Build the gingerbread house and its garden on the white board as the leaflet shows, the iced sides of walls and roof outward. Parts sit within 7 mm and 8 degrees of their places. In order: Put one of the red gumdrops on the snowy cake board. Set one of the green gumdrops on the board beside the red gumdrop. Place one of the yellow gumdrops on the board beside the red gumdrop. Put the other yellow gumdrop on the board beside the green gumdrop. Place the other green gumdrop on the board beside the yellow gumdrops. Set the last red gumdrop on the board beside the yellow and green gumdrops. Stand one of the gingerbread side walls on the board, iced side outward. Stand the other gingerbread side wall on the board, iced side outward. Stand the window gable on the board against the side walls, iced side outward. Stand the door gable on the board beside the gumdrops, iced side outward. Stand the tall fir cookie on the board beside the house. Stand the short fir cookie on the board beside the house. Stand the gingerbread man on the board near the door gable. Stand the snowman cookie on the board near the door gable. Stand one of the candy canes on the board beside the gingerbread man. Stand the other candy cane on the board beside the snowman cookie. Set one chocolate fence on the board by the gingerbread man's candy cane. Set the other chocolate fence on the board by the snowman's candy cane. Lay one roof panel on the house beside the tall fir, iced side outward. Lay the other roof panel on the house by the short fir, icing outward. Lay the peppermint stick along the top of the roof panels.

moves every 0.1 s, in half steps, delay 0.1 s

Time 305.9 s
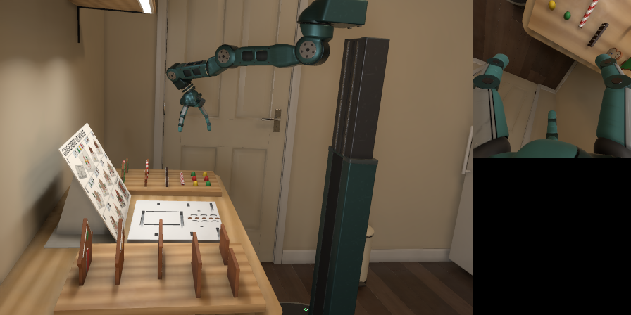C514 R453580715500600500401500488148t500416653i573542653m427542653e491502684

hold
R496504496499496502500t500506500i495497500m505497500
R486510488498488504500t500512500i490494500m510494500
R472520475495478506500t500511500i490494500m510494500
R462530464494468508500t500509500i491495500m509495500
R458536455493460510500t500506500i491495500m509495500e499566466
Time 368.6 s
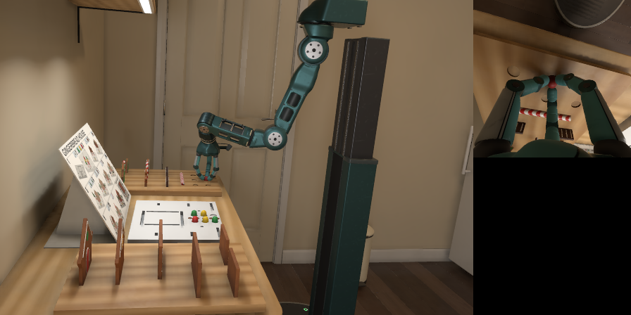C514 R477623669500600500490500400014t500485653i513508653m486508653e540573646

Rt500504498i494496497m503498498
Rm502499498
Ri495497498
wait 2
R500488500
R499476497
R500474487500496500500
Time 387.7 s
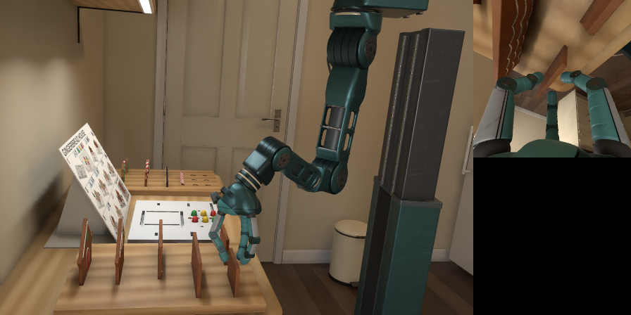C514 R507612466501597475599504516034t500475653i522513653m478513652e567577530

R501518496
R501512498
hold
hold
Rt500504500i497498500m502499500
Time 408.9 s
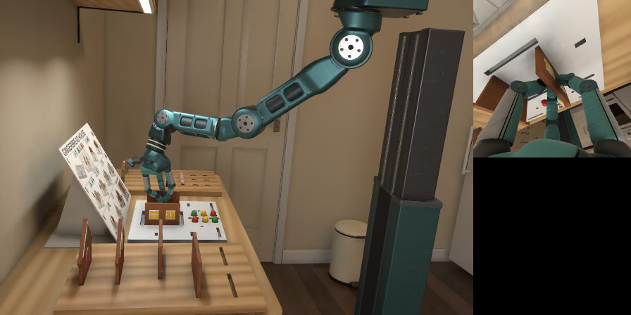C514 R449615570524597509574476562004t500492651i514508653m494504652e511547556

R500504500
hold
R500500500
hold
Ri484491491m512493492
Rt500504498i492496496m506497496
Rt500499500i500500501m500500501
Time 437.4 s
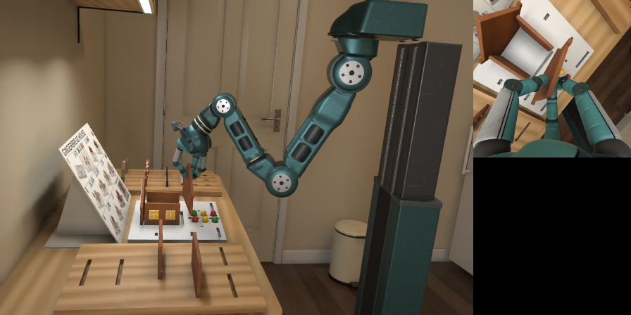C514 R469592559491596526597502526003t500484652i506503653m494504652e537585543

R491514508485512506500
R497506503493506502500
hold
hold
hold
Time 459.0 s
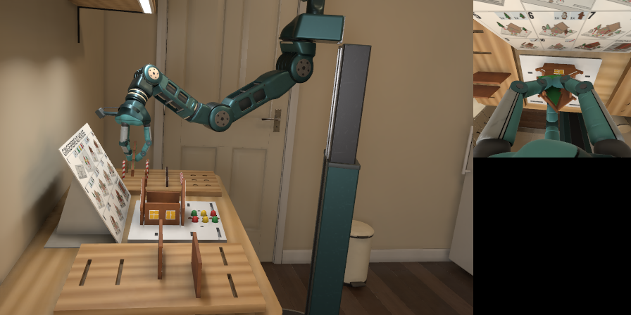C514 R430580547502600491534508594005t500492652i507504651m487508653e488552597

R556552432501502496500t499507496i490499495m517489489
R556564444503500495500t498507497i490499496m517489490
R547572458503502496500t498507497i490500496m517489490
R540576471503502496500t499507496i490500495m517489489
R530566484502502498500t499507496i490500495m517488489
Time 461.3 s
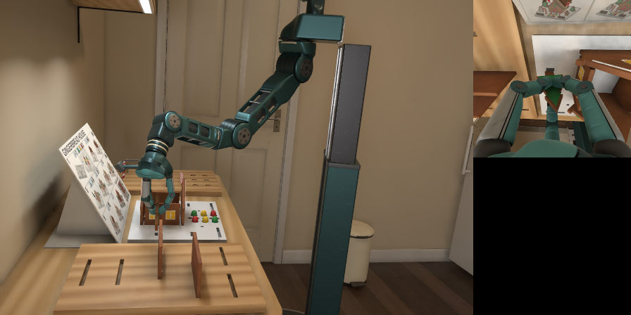C514 R450610529505600495536503593005t500492651i507504651m487508653e502564592

R500512502t499506497i490501496m517487489
R500510500t499506497i490501496m517487489
R500508500t499506497i490501496m517487488
R500508502t499507497i490502496m517487488
R499504504t499507497i490502496m517487488
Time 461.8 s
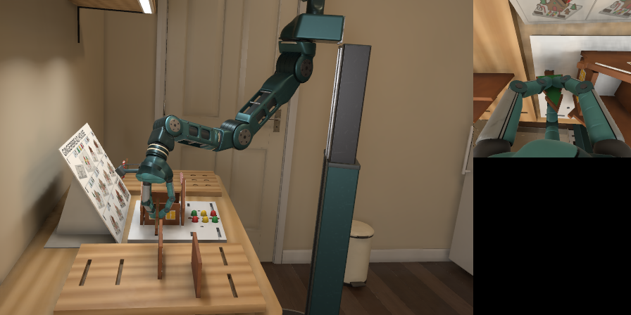C514 R450613529505600495536503593005t500492651i507504651m487508653e502564592

R500502502504500501500t499506497i490502496m517487488
R501502496512500502500t499506497i490502496m517487488
R502504490516500503500t499506497i490502496m517487488
R502506488516500503500t499506497i490502496m517487488
R502508488516500503500t499506497i490502496m517487488
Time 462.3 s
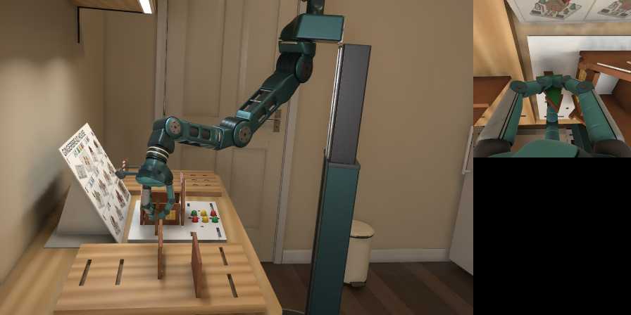C514 R450614528503600505536494593005t500492651i507504651m487508653e502560588

R502508490516500503500t499506497i490502496m517487488
R502506492512500502500t499506497i490502497m517487489
R501504496506500501500t499506497i490502497m517487489
R500504498t499506497i490502496m517487488
Rt499506497i490502496m517487488
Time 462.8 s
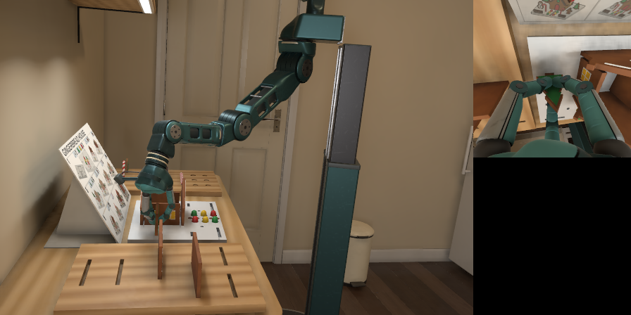C514 R450616527502599514536486592005t500492651i507504651m487508653e501555583

Rt499506497i490502496m517487488
R500500502t499506497i490502496m517487488
Rt499506497i490502496m517487488
Rt499504498i494500498m511491493
Rt500501500i498500500m503498499
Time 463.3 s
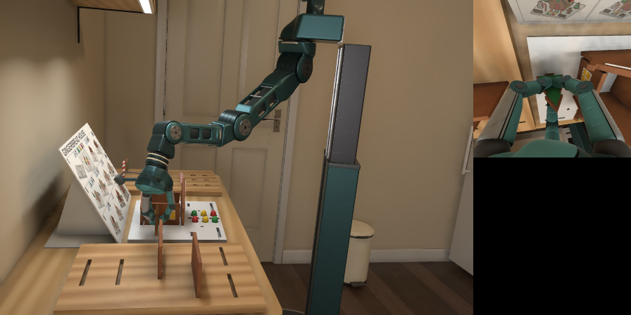C514 R450616527502599514536487592005t500492651i507504651m487508653e501555583

Rt500499500i501500500m499500500
Rt500498500i501501500m499500500
Ri502501499m499500499
Rt500497500i503502500m499501499
Rt500491500i508505500m495503499
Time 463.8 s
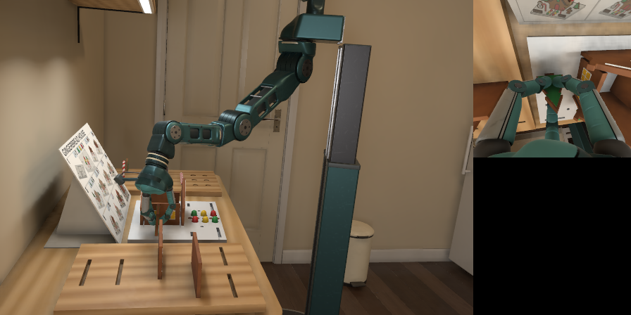C514 R450616527502599514536487592010t500489652i509505651m484509653e501555583

Rt500489500i509505501m494504499
Rt500492501m496502500
Rt500496501i504503501m499500500
Rm501499500
Rt500499500
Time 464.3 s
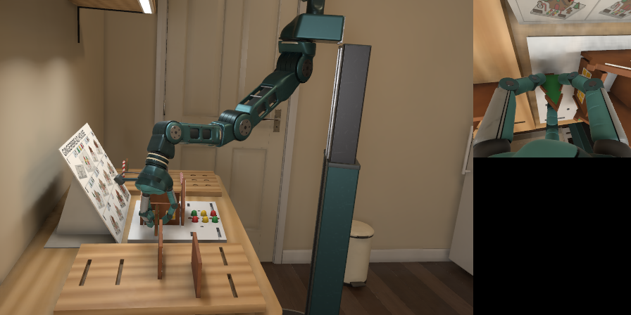C514 R450616527502599514536487592027t500478652i518511652m480512652e501555583

hold
hold
hold
hold
hold
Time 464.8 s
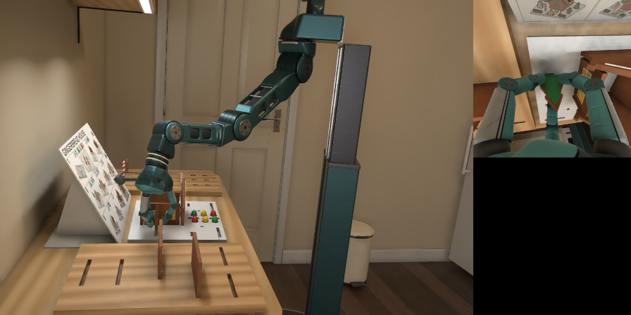C514 R450616527502599514536487592028t500478652i519511652m480511652e501555583

hold
R500484498
R501466496
R502454492
R502448492t500497500i503502500m498501500
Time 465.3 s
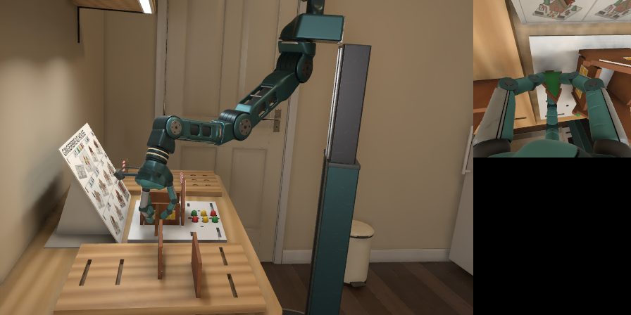C514 R450610526502599514536487592028t500478652i519511652m480511652e501554582

R501446494
R499446496
R487450512500506500500
R473452531498510500500
R458452557498514500500
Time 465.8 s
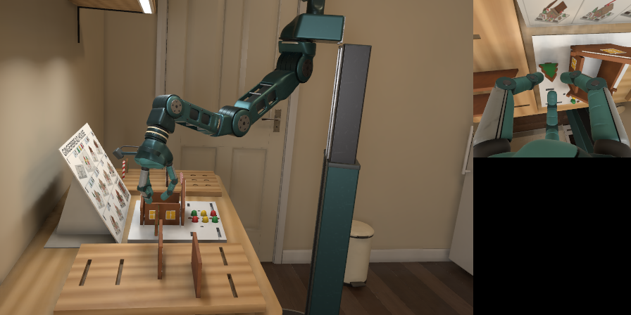C514 R448596528502599513540487591033t500475652i522512652m479512652e499552582

R446452575498516500500
R444458585498518502500
R447464591498518502500
R451476594498518502500
R454484599498518502500
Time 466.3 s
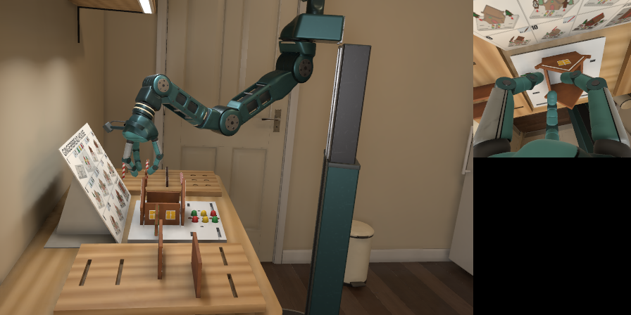C514 R433585551502600509555491583033t500475652i522512652m479512652e491554594

R458492600498518502500
R457498602498518502500
R459502602498518502500
R461504602498518502500
R465508603497518504500
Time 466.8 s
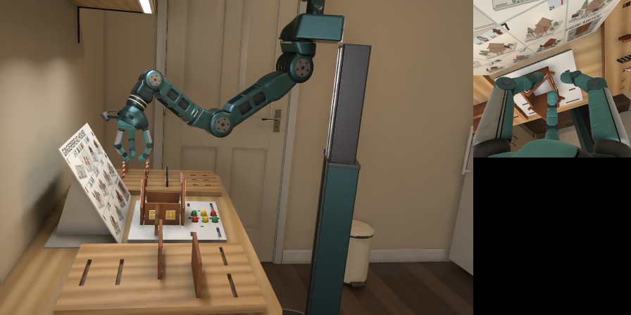C514 R422585579502600506568494573033t500475652i522512652m479512652e486558610

R465508603497518504500
R467510606497518504500
R469512606497518504500
R469512604497518505500
R469510604497518505500
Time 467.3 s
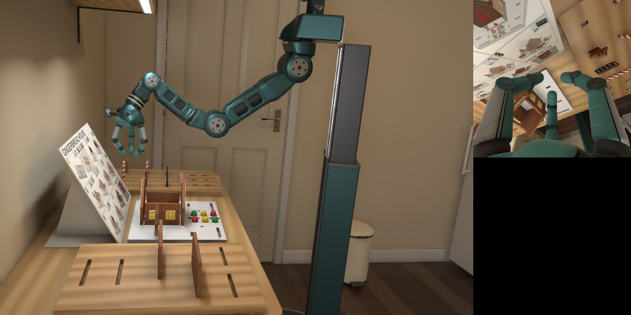C514 R413587608499600502580499560033t500475652i522512652m479512652e484561625

R471512604497518505500
R473514605497518505500
R475516605497518505500
R475516605497518505500
R475516607496518507500
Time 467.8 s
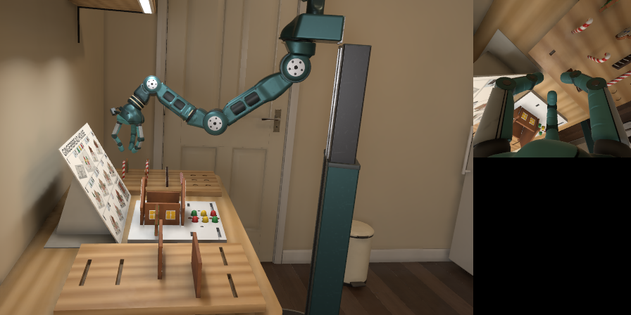C514 R405591637495600499589505545033t500475652i522512652m479512652e484561640

R475518607496518509500
R475522605496520509500
R476526601496520509500
R479530596496518509500
R482534588498518510500
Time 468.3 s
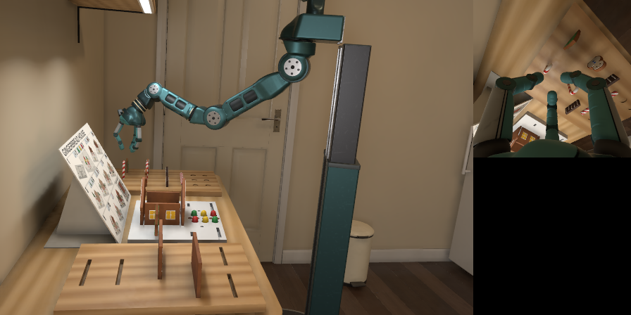C514 R398598665486599496595514528033t500475652i522512652m479512652e484558654

R484534570498518510500
R487532553498514508500
R493524533499508506500
R496516520501506504500
R498508508
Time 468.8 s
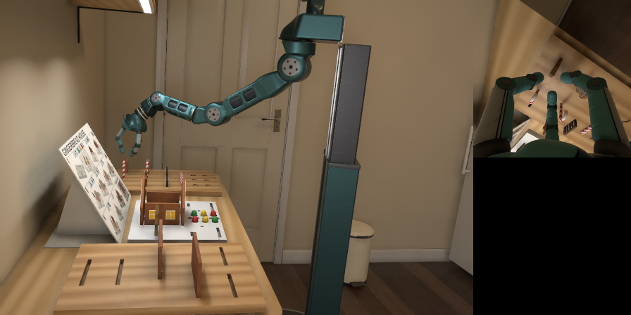C514 R395606679480598497596520517033t500475652i522512652m479512652e485557660

hold
hold
hold
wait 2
R498516500
R498532502498498502500
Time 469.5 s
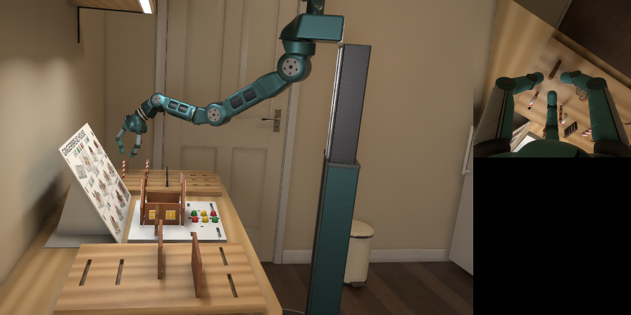C514 R395607679480598497597520516033t500475652i522512652m479512652e485557660

R498540500
R500542502
R500538500
R500530500
R500522500
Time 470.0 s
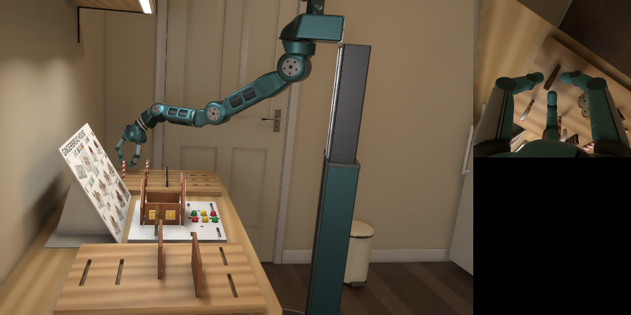C514 R394618679479598496596521517033t500475652i522512652m479512652e484556660

R500514500
hold
hold
R500500500t500502500i498499500m502499500
Rt500505500i497498500m504498500
hold
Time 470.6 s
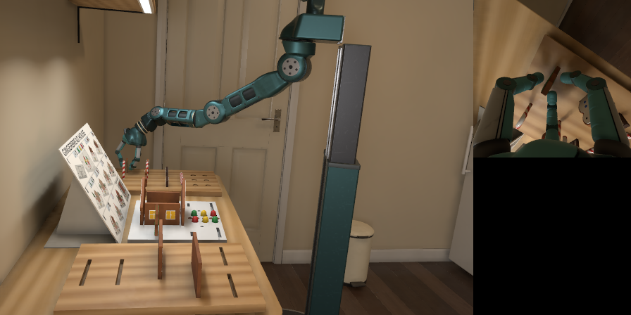C514 R394619679479598496596521517030t500477652i520512652m480512652e484555661

Rt500505500i496498500m504498500
Rt500505500m504498500
Rt500505500i496498500m504498500
Rt500505500i496498500m504498500
Rt500505500i496498500m504498500
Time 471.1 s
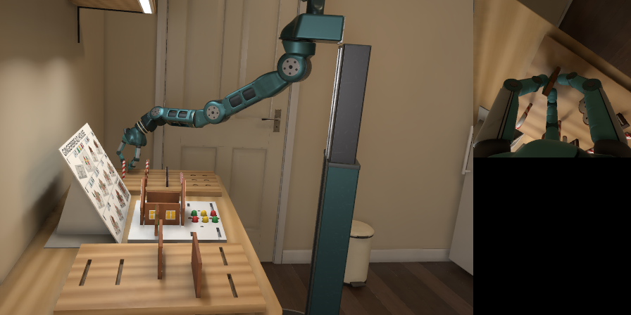C514 R394619679479598496596521517017t500485652i515509652m485508652e484555661

Rt500502500i496498500m504498500
Rt500499500i496498500m500500499
Ri495497500
Ri495497500m499500500
Rt500502499i499499499
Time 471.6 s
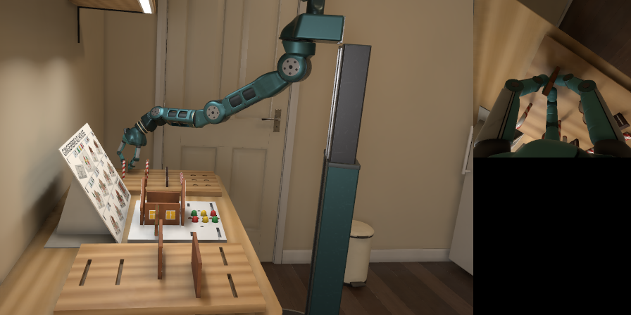C514 R394619679479598496596521517013t500484653i511506653m486508652e484555661

Rt500507497i495497496m506497497
Rt500511495i490494493m511494494
Rt500512494i487492492m513492492
Rt500512494m509494495
Rm509495495
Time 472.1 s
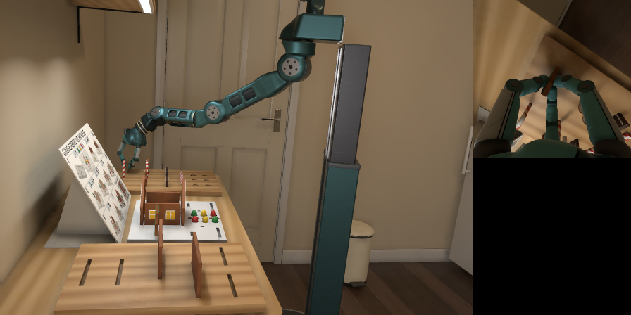C514 R395620679479598496596521517006t500484653i508505651m492505649e484555661

hold
hold
R498486500
R498472500
R498470500504496501500
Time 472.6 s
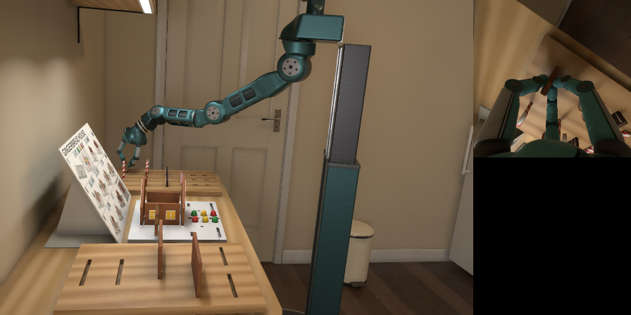C514 R395617679479598496596521517006t500484653i508504651m492504649e484556660

R496470497510490502500
R497476493525478507500
R496478489541464510500
R497476483555452513500
R496472479560446516500
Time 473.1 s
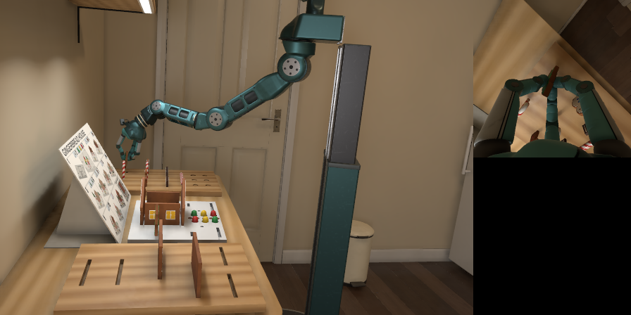C514 R393609677470594518586518548005t500484653i507504650m493504649e488563655

R498472477562444516500
R501470476564444515500
R503472474566444515500
R506472471564444517500
R509472467564444517500
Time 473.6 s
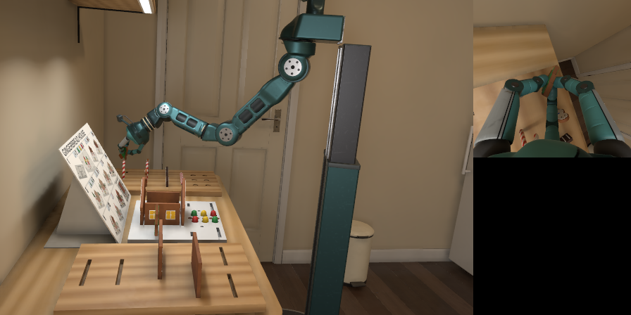C514 R393601671439566544548486587005t500484653i507504650m493504649e499575646

R511474464566444517500
R514478460566444515500
R515480454564444515500
R518484451564444517500
R520488449564444517500
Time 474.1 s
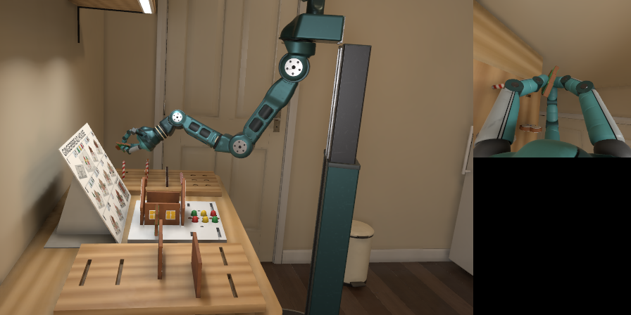C514 R396594659410528532508437577005t500484653i507504650m493504649e512584642

R525490448564444515500
R525490446564444515500
R525492446564444517500
R527492446564442517500
R527492446564442517500
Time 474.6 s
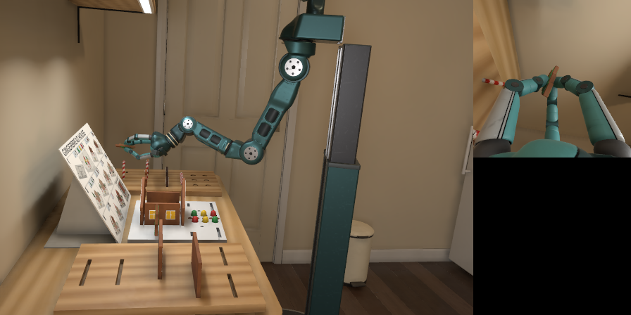C514 R403591643401506489491404526005t500484653i507504650m493504649e521588641

R527494444564442517500
R529500445564442517500
R531502447562442516500
R533508447562442516500
R533512449562440518500
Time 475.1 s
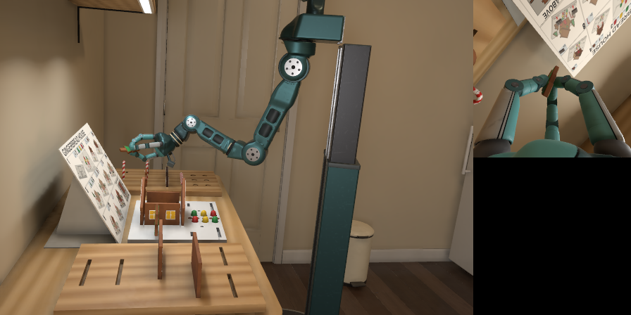C514 R412591627419512443510406466005t500484653i507504650m493504649e522588641

R535518448562440518500
R535520450562440518500
R534520452562440518500
R536520452560438518500
R536520452560438518500
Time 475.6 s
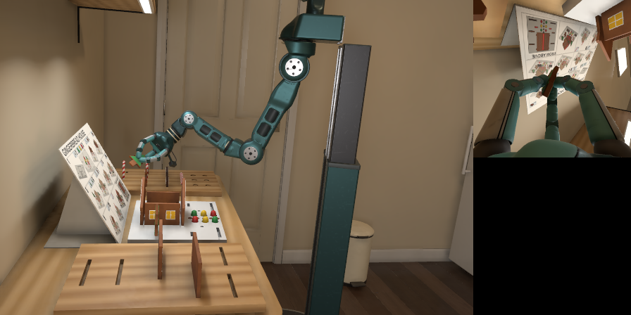C514 R423597613455542421553442439005t500484653i507504650m493504649e519587639

R536522452560438518500
R534522452558438518500
R534522452558438518500
R536522454558438518500
R538522454556438517500
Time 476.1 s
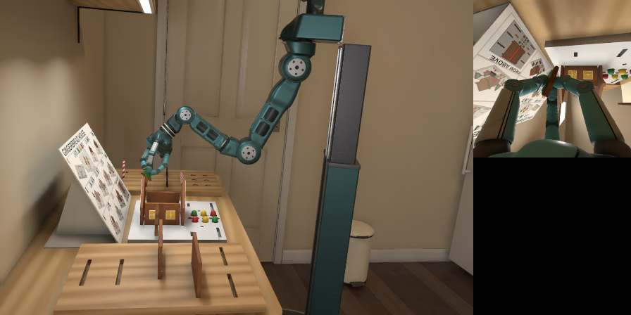C514 R433604600488579439591484462005t500484653i507504650m493504649e515586632

R535522456554440517500
R532520462550444516500
R527516469540452512500
R521512476531462510500
R516508483521476506500
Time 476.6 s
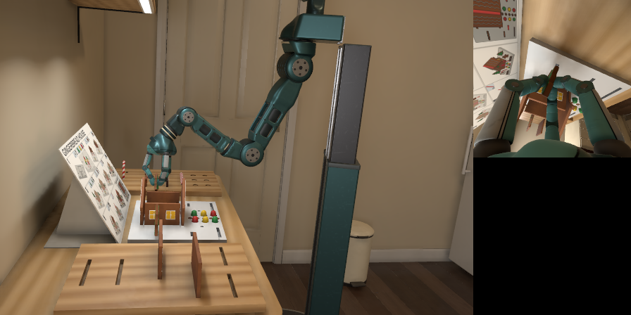C514 R442610591498597474600505508005t500484653i507504650m493504649e517586624

R510506492511486504500
R505502497504492501500
hold
R500500500500500500500
hold
hold
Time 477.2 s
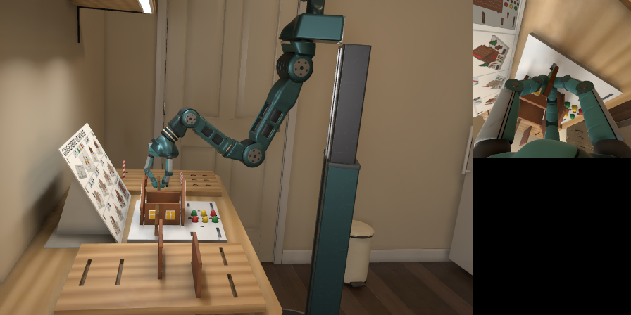C514 R443610590497598480599506515005t500484653i507504650m493504649e517586623

hold
R500504500500502502500
R500510502499502504500
R502512502499502504500
R501510504499502504500
R502510502499502504500
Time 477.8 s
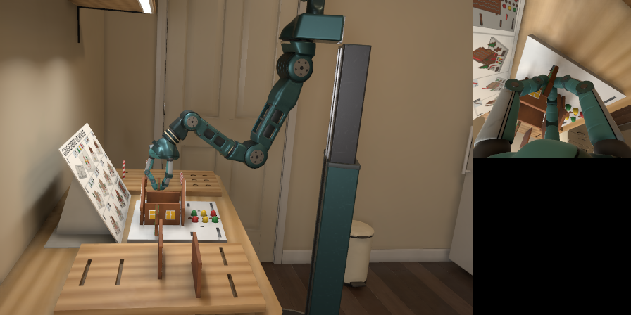C514 R443613591494598479599508513005t500484653i507504650m493504649e520587624

R502512502
R500512500500500502500
R500512500
R500510500
R500508500
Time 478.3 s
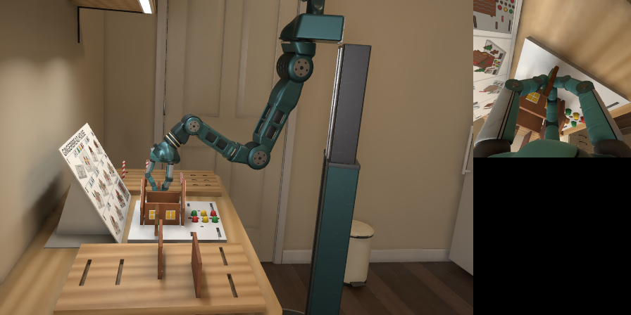C514 R443616591493598479599510513005t500484653i507504650m493504649e522588625

R500506502
R499502506
R500502502506500501500
R501504494516500503500
R502506490520500504500
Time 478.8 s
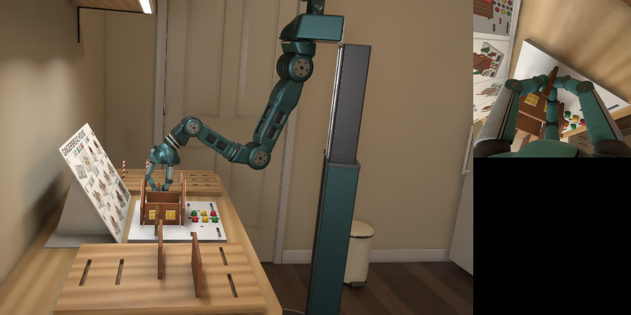C514 R443617591492598484599510513005t500484653i507504650m493504649e522588624

R502508490520500502500
R500508490518500502500
R500508492514500503500
R501508496
R500506500
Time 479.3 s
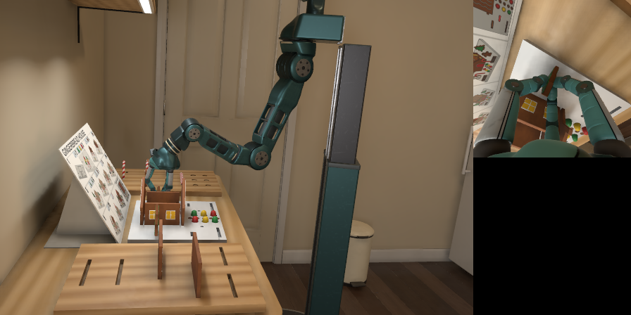C514 R443619589490599498598510515005t500484653i507504650m493504649e522587620

hold
hold
R500502498502500500500
R501506496509502504500
R503510495517504507500
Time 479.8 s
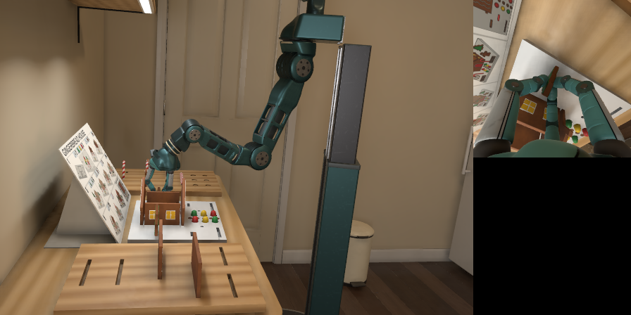C514 R444620589488599501598511515005t500484653i507504650m493504649e522587620

R504514493518504510500
R504516493515502507500
R501514494507502504500
hold
hold
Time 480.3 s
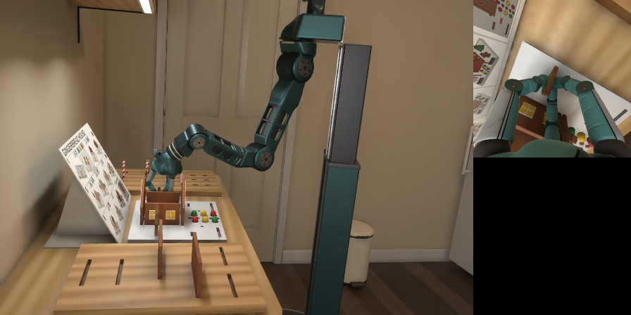C514 R444620588482598511598516514004t500484653i506504650m493504649e524587618

R498502500500500500500i492495495m506496497
hold
hold
hold
R500500500
